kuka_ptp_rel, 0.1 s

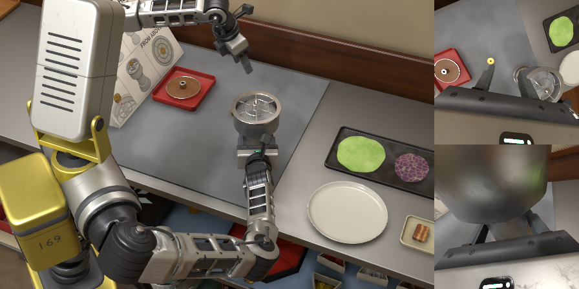R joints 58 10 -87 67 -137 -5 18, 552 159 82, 47 87 -17, 88 -48 0, 74. L joints 105 48 -96 81 -91 78 35, 581 282 247, 35 -2 -94, 1 -100 3, 50. Torso joints 424. Base. Camera -73 -859 1250, 31 63 -71, 88 -47 -3

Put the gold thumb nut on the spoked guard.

R: GRIP(64.5)
L: PTP_REL {A1 -1.73, A2 -1.23, A3 -0.49, A4 -4.83, A5 1.23, A6 1.17, A7 -2.12}
